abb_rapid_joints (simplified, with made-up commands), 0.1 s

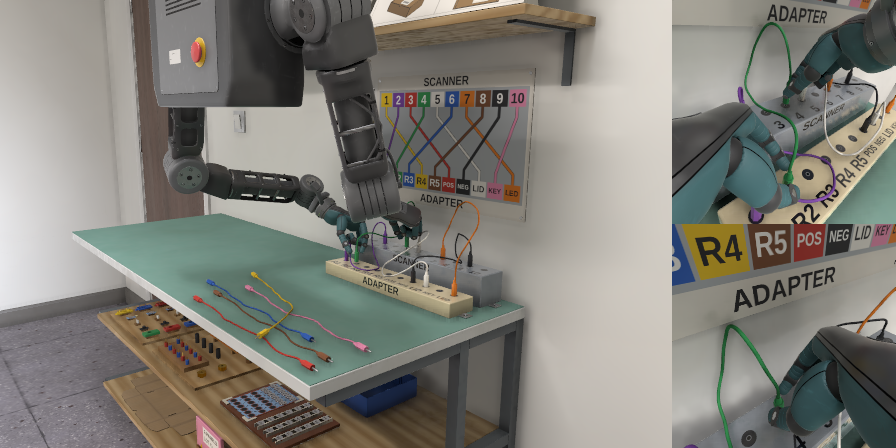R joints 19 -2 -55 78 -32 -72 123, 535 63 115, 43 37 -82, 64 -77 0, 8, tips 15 30 124, 15 63 125, 6 43 76, -10 40 66. L joints -2 23 -11 88 72 -58 -19, 436 155 74, -27 -58 -77, -91 41 2, 9, tips 15 -29 124, 16 -63 126, 7 -44 72, -10 -40 67. Torso joints 526. Base. Camera -510 -971 444, 60 77 -20, 79 -61 0
T_ROB_R: MoveAbsJ [18.5,-1.6,-54.8,77.6,-32.2,-72.4,123.3], v10, fine, tool0;
T_ROB_R: g_MoveTo 7.9;
T_ROB_R: Set_thumb [14.9,30.4,124.4];
T_ROB_R: Set_index [15.1,63.4,125.4];
T_ROB_R: Set_middle [6.2,43.1,76.4];
T_ROB_R: Set_ring [-10.0,39.9,65.7];
T_ROB_L: MoveAbsJ [-2.3,22.5,-11.1,87.7,71.6,-57.9,-19.1], v10, fine, tool0;
T_ROB_L: g_MoveTo 8.9;
T_ROB_L: Set_thumb [14.7,-29.4,124.4];
T_ROB_L: Set_index [15.7,-63.1,125.5];
T_ROB_L: Set_middle [6.6,-43.6,72.2];
T_ROB_L: Set_ring [-10.2,-39.9,66.7];
Set_torso [525.9];
Set_base [0.0,0.0,0.0];

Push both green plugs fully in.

T_ROB_R: MoveAbsJ [18.6,-1.6,-54.5,78.2,-31.8,-72.7,122.7], v50, fine, tool0;
T_ROB_R: g_MoveTo 7.5;
T_ROB_R: Set_thumb [14.9,31.5,124.5];
T_ROB_R: Set_index [14.9,63.2,125.4];
T_ROB_R: Set_middle [6.0,44.6,77.8];
T_ROB_R: Set_ring [-10.0,39.9,65.2];
T_ROB_L: MoveAbsJ [-2.6,22.6,-11.0,88.5,71.7,-57.9,-19.0], v40, fine, tool0;
T_ROB_L: g_MoveTo 8.0;
T_ROB_L: Set_thumb [14.8,-30.8,124.4];
T_ROB_L: Set_index [15.7,-62.8,125.5];
T_ROB_L: Set_middle [6.6,-43.6,73.9];
T_ROB_L: Set_ring [-10.2,-39.9,66.8];
Set_base [-0.1,-0.2,0.0];
